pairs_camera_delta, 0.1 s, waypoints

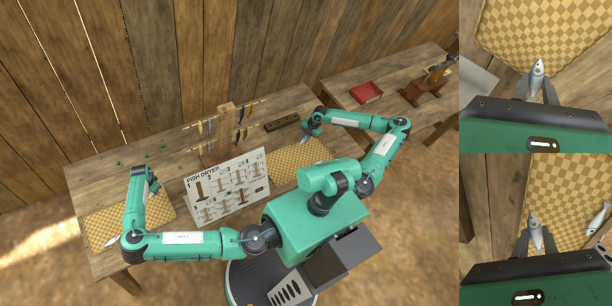R 426 -79 1764, -22 60 77, 78 58 -22, 26. L -370 188 1517, 8 48 88, -83 -45 32, 26. Base. Camera 1481, 8 -54 -84

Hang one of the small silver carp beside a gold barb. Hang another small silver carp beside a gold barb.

R: position x=-24 y=-22 z=-32 rotation rx=-4.8 ry=-11.2 rz=+3.4 grip=-2 | L: position x=+18 y=-34 z=-22 rotation rx=+6.9 ry=+12.6 rz=+1.0 grip=-2 | base forward=+0 left=+0 turn_left=+0.0
